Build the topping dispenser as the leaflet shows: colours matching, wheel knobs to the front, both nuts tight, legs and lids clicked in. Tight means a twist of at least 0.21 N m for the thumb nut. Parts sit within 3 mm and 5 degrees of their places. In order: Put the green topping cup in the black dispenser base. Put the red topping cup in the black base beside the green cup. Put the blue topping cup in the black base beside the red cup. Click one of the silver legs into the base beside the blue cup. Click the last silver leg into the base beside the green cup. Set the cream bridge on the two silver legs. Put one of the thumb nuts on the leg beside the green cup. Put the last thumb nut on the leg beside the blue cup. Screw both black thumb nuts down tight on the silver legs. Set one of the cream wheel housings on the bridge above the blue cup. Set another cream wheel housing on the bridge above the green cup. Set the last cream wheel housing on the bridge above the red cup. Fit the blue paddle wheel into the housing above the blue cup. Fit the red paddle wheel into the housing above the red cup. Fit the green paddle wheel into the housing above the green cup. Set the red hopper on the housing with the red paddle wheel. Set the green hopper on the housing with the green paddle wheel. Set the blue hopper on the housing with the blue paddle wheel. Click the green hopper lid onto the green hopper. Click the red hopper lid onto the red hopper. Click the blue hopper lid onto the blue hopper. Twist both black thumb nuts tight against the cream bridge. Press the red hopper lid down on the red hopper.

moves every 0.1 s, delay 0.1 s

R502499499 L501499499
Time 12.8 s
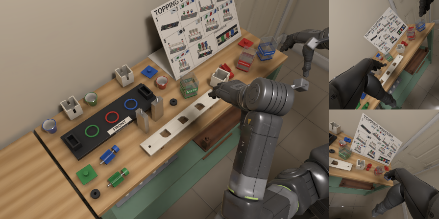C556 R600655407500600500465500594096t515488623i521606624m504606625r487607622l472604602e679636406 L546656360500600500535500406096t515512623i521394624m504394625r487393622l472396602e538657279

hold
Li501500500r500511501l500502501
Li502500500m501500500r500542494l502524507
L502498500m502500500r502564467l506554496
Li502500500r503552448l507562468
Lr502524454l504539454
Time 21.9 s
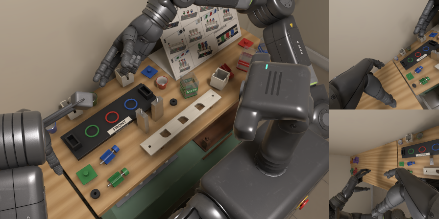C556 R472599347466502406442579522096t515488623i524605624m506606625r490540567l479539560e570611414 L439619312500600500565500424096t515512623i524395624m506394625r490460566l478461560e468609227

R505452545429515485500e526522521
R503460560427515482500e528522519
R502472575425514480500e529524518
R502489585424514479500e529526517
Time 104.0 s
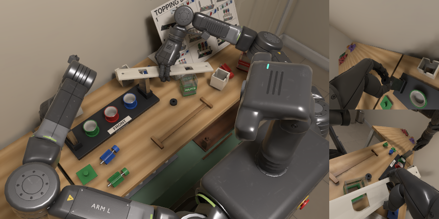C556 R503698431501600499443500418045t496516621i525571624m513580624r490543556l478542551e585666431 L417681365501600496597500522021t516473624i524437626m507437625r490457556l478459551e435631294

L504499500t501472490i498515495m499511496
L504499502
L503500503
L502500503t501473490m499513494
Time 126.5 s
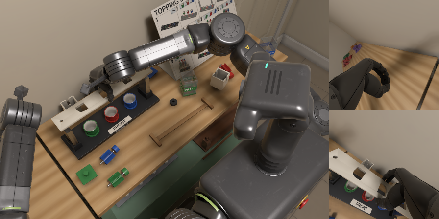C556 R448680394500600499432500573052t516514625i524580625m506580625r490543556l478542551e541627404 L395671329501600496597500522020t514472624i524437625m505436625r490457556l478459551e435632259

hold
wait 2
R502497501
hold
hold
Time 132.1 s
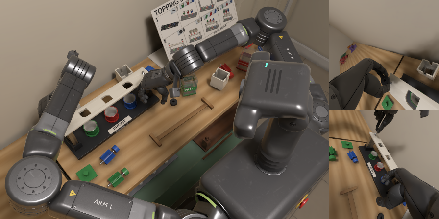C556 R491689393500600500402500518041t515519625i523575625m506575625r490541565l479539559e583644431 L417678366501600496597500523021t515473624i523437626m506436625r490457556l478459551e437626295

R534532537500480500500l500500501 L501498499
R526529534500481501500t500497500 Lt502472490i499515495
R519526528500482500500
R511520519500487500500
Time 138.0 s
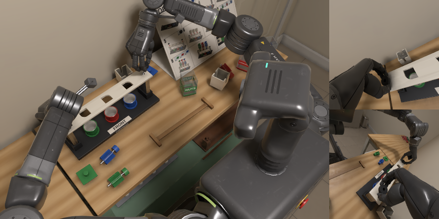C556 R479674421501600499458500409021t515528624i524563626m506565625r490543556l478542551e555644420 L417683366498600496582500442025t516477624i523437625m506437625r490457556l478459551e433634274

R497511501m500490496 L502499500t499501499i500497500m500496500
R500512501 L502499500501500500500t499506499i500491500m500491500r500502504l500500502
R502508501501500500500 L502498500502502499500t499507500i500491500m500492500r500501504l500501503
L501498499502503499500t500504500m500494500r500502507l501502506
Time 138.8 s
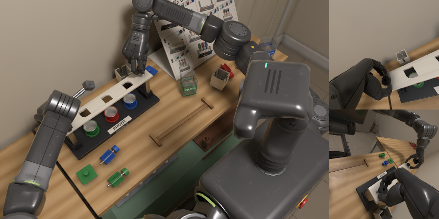C556 R478679421501600500467501406022t515527625i524563625m506565625r490543556l478542551e551646418 L417683365500600500580500439041t515482625i523426625m506426625r490459563l478460556e433635271

hold
Lr500500502l500500502
L502499500r500501501
hold
Ll501501501
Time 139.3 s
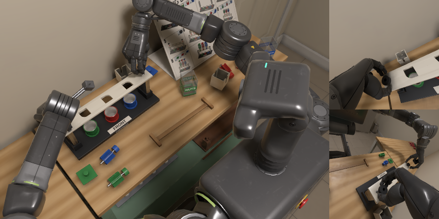C556 R478679421501600500467501406022t515527625i524563625m506565625r490543556l478542551e551646419 L417683366500600500580500439040t515481624i523426625m506426625r490460566l478460559e433635271

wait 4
R503500500
hold
hold
hold
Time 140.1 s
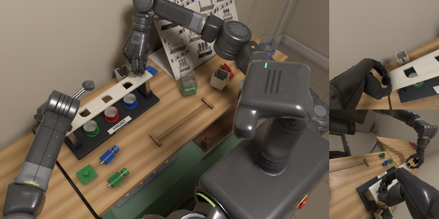C556 R478679421501600500467501406022t515527625i524563625m506565625r490543556l478542551e552646419 L417683366500600500580500439040t515481624i523426625m506426625r490460566l479461560e433635271

R503501500498500502500
R505503500496500502500
R505505501496500502500
R503505500
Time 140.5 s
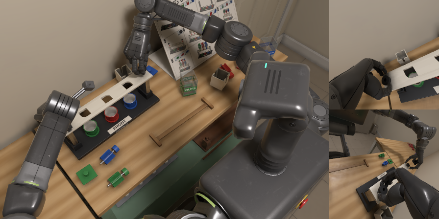C556 R479680421499600497467497406022t515527625i524563625m506565625r490543556l478542551e553648420 L417683366500600500580500439040t515481624i523426625m506426625r490460566l479461560e433635271

R502505500
R501505499
hold
hold
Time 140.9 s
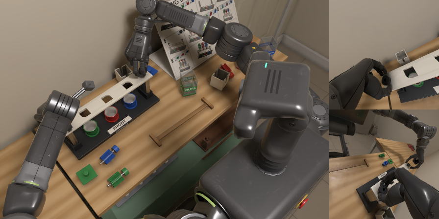C556 R479682422499600496467496406022t515527625i524563625m506565625r490543556l478542551e554649420 L417683366500600500580500439040t515481624i523426625m506426625r490460566l479461560e433635271

R502499500
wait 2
R502502500 L503499501
R502504500500501500500 L504499502
R502503499500506500500
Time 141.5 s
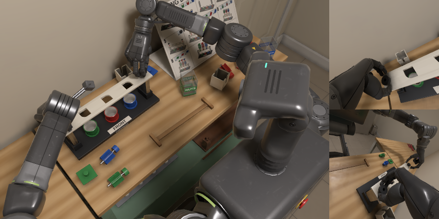C556 R479683422499600496467496406021t515527625i524562625m506565625r490543556l478542551e554650421 L418683366500600500580500439040t515481624i523426625m506426625r490460566l479461560e433635271

R502500499500511500500
R502500499500517500500t503524493m499488495e521501512
R501500500500521500500t504526491i498488496m499487494
R501500500500523500500t505529490i498487496m500485494
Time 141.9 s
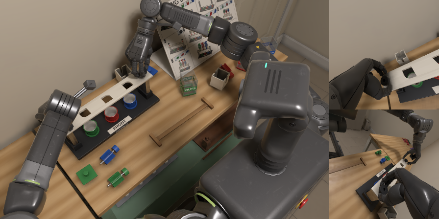C556 R479683421499600497450497414021t514528624i524562625m505565625r490543556l478542551e561650425 L418683366500600500580500439040t515481624i523426625m506426625r490460566l479461560e433635272

R501500500499523501500
R501500500499523501500t504525491i498488496m500487494
R502500500500523501500t504527491m499486494
R502500500500523500500t504528489i497487495m499485493e522495507
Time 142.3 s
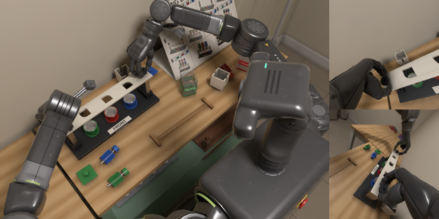C556 R479683421497600497429496430021t515528624i525562625m506565625r490543556l478542551e568651428 L418683366500600500580500439040t515481624i523426625m506426625r490460566l479461560e433635272

R501500500500522500500
R501500500500522500500
R501500500500520501500t502521493i498490497m500488495
R502500500500514501500t501507499i499497499m500496499
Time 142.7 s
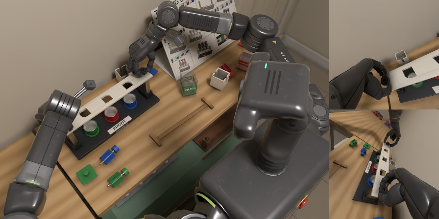C556 R479683421497600498412496453020t515528624i524562625m506565625r490543556l478542551e575649430 L418683366500600500580500439040t515481624i523426625m506426625r490460566l479461560e433635272

Rt500499500i500501500m500501500
Rt500499500i500501500m500501500
Rt500499500i500501500m500501500
Rt500498500i500502500m500502500
Rt500495500i500507500m500505500r500499501l500499501
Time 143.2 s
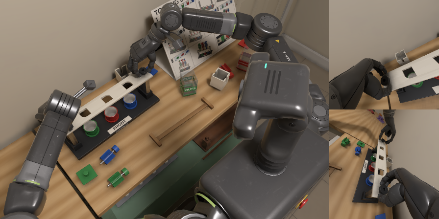C556 R479684421496600498408496461025t515526624i525565626m506568625r490543556l478542551e578648430 L418683366500600500580500439040t515481624i523426625m506426625r490460566l479461560e433635272

Rt500492500i499512500m500510500r500499502
Rt500494500m500507500r500498506l500498505
Ri499504500m500502500r500499504l501499504
Rl501498504
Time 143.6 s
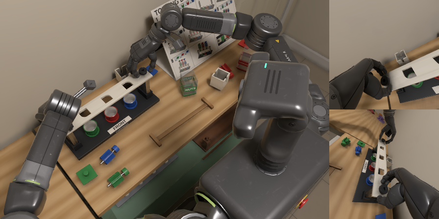C556 R479684421496600498408496461041t515520624i524575626m506576625r490541558l478540553e578648431 L418683366500600500580500439040t515481624i523426625m506426625r490460566l479461560e433635272

Rr500498503l501499504
Rr500498503
Rr500499503
Rr500500502
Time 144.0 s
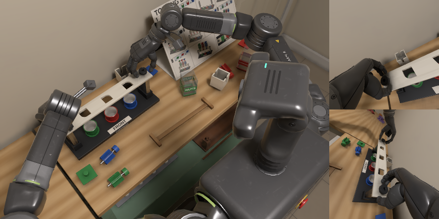C556 R479684421496600498408496461041t515519624i524575626m506575625r490539563l479539558e578648431 L418683366500600500580500439040t515481624i523426625m506426625r490460566l479461560e433635272

Rl500500501
Rr500501501
R501498500501501499500r500501501
R501498500501502498500
R501497500501503497500
R501498500501503498500
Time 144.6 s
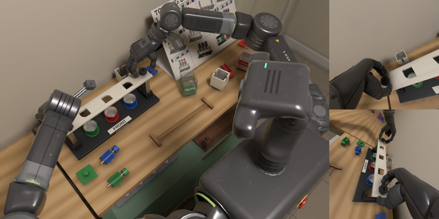C556 R479683422498600499407498462041t515519624i524575626m506575625r490540566l479539560e578647430 L418683366500600500580500439040t515481624i523426625m506426625r490460566l479461560e433635272

hold
R501499500
hold
hold
hold
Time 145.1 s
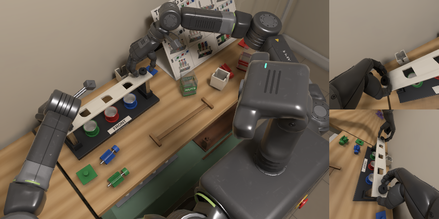C556 R479683422499600500407499464041t515519624i524575626m506575625r490540566l479539560e578646430 L418683366500600500580500439040t515481624i523426625m506426625r490460566l479461560e433635272

R494499495500500499500 L494499501
R487499491 L487499503e500499503
R487499488 L484499502e500499502
R492500489 L486499499e500500499
R494500490t501506500 L488500499t499493499e500500500
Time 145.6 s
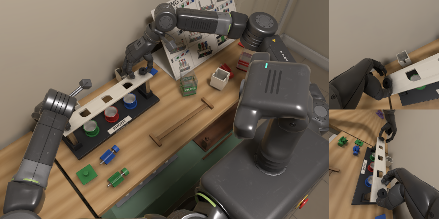C556 R475683419500600500406500465047t513513625i524575626m506574625r490540566l479539560e573646429 L414683367500600499579500439047t516488625i523426625m506426625r490460566l479461560e433635272

R492500491t502509500 L489500502t499490499e500500501
R489499494t502511499e489495496 L489499506t500487499
R488500497t500514499e489497496 L491499509t502485499
R488499502t498515498 L495499511t504484499
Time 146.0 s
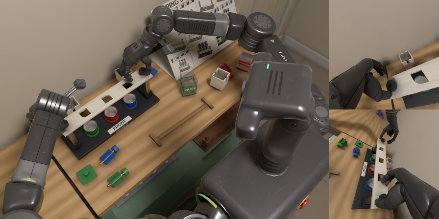C556 R473683416501600500406501465048t519512625i524575626m506574625r490540566l479539560e570644428 L410683367500600499579500439047t510488624i523426625m506426625r490460566l479461560e433634274

R491500506t495513498 L500500513t507486499
R494499511t493509499 L505499513t508490499
R498499512t492503500 L510499512t509495500
R502500512t494498500 L513499508t508501501
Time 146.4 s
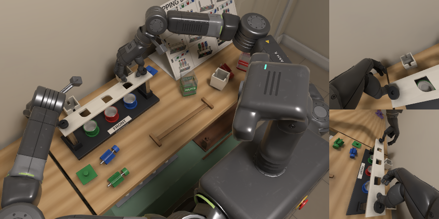C556 R468683417500600500406500465032t518528623i524575626m506574625r490540566l479539560e567645427 L408684370500600500579500439031t511472623i523426625m506426625r490460566l479461560e433634276

R505499511t495494501 L514499504t507506502
R508500510t497490501 L514499500t505510502
R510500508t498487502 L514499497t503513502
R513500505t499485502 L512499494t500515502
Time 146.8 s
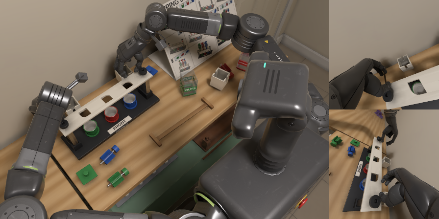C556 R469683422500600500406500465029t511530622i524575626m506574625r490540566l479539560e568646427 L412684373500600500579500439028t521469623i523426625m506426625r490460566l479461560e433634278

R514500501t502485502 L510499491t496515502
R514500497t504487502 L506499488t493513501
R512499494t507491501 L503499487t492510500
R509499491t508495501 L498499488t492505500
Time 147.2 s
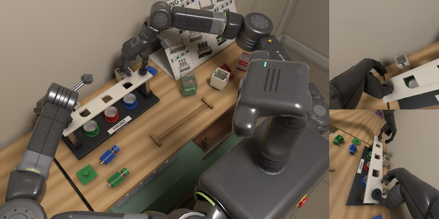C556 R473683423500600500407500464043t509516624i524575626m506574625r490540566l479539560e571646428 L415684371500600500579500439042t522483625i523426625m506426625r490460566l479461560e433634276

R505499490t507500500 L495500490t492501500
R502500490t504503500 L492500493t494498500
R499500490t502505500 L491499496t497495500
R496499491t501506500 L491499499t499493499
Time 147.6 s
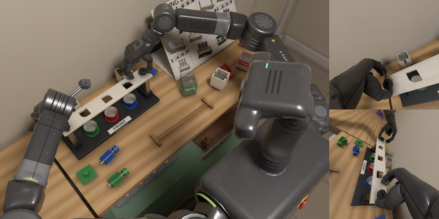C556 R475683419500600500407500464049t517511625i524575626m506574625r490540566l479539560e573646429 L414684367500600500580500439048t513489625i523426625m506426625r490460566l479461560e433635273

R493499492t500508499e492495497 L491499502t501492499
R491499495t499509499e489495496 L492499505t501490499
R490499498t497511499e489497496 L493498508t503489499
R489498502t496511499 L496498511t505489500
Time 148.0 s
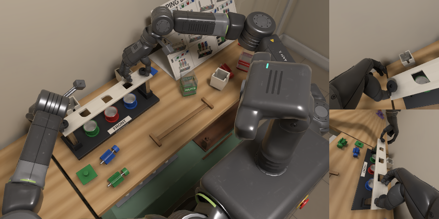C556 R472684416500600500406500465047t520513625i524575626m506574625r490540566l479539560e570645428 L410684367500600499580500439046t509487624i523426625m506426625r490460566l479461560e433635273

R490499507t493511499 L500499513t507489500
R494499510t492508499 L505498513t509491500
R497500513t490504499 L509499513t510494500
R502500513t491499500 L513499510t510499501
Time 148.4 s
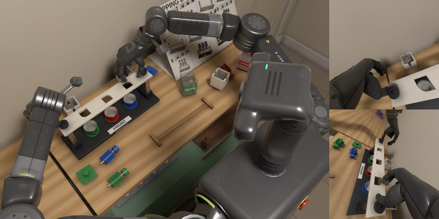C556 R468683417500600500407500465033t518527623i524575626m506574625r490540566l479539560e567645426 L408684371500600500579500439033t510474623i523426625m506426625r490460566l479461560e432635277

R505500513t493495500 L515499506t510504501
R509500511t495492501 L515500501t507508502
R511500509t498489502 L514500497t504511502
R513500505t500487502 L512500493t500512502
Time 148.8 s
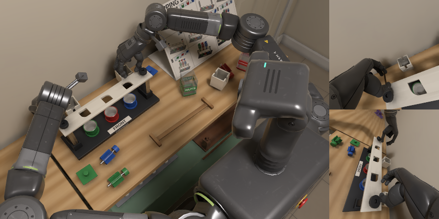C556 R469683422500600500406500465031t510529622i524575626m506574625r490540566l479539560e568646427 L412684373500600500579500439030t521471623i523426625m506426625r490460566l479461560e432634278

R513500501t503487502 L510500490t497513501
R513500497t505489501 L507500488t495512501
R512500494t507492501 L503499487t493510500
R509499491t508496501 L498499488t492506500
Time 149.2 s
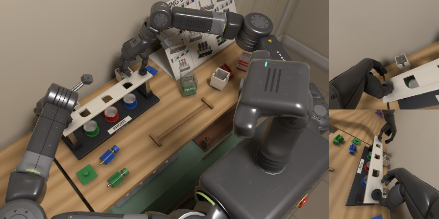C556 R473684423500600500407500464043t508517624i524575626m506574625r490540566l479539560e571646428 L415684371500600500579500439040t523481625i523426625m506426625r490460566l479461560e432635276

R506499490t507500500 L495499489t491502500
R502499490t506503500 L492499493t493498500
R499500490t504506500 L491499496t495495499
R496499491t502507500 L491499499t497493499
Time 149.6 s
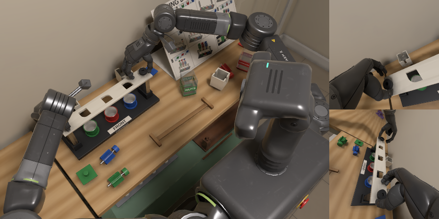C556 R475684419500600500407500464048t516511625i524575626m506574625r490540566l479539560e573646429 L414684367500600500580500439048t514489625i523426625m506426625r490460566l479461560e432636272

R493499492t500508500 L491499502t500492499
R491499495t499509499 L492499506t502491500e500498507
R490499499t497510499 L494499509t504491500e501495509
R490499503t496511499e489497496 L497499511t505490500e501496510
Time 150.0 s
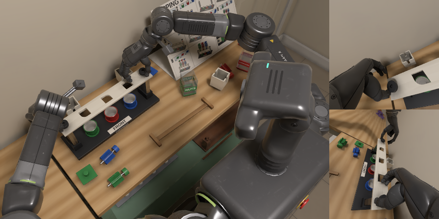C556 R472684416500600500406500465046t521514625i524575626m506574625r490540566l479539560e570646428 L410684367500600499580500439045t509486624i523426625m506426625r490460566l479461560e432635274

R491500507t494508499 L501499512t507490500
R494498510t492506499 L505498513t509492500
R498500512t491502499 L510499512t510495500
R502500513t492498500 L513499510t511500500
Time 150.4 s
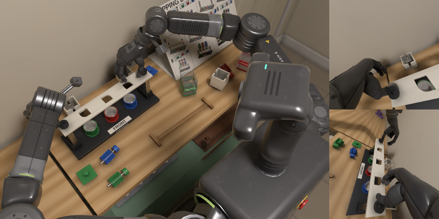C556 R468684417500600500406500465034t519526624i524575626m506574625r490540566l479539560e567645427 L408684370500600500579500439035t509476623i523426625m506426625r490460566l479461560e432635276

R505500513t493495501 L515499506t510505501
R508500512t494491501 L515500501t508509502
R511501509t497488502 L515500497t504512502
R513501506t500487502 L513500493t500513502
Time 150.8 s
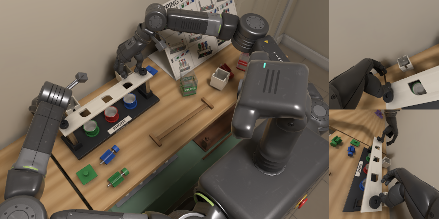C556 R469683422500600500406500465031t510529623i524575626m506574625r490540566l479539560e568646427 L412684373500600500579500439030t521472623i523426625m506426625r490460566l479461560e433634278

R514501501t503487502 L510500490t497513502
R513500497t505489501 L506500488t494511501
R512500494t507492501 L502499488t493506500
R509499492t508496501 L498499489t492504500
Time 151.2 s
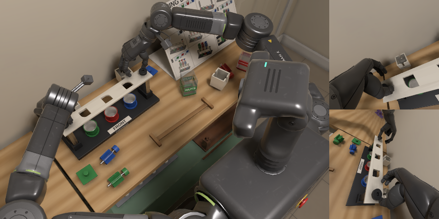C556 R473684422500600500407500464045t509514624i524575626m506574625r490540566l479539560e572646428 L416684370500600500580500439044t521485625i523426625m506426625r490460566l479461560e433635275

R506499490t507500500 L495499490t493500499
R502499490t505503500 L493499493t494496499
R499499490t504506500 L491499496t495494499
R496499491t502507500 L490499499t497492500
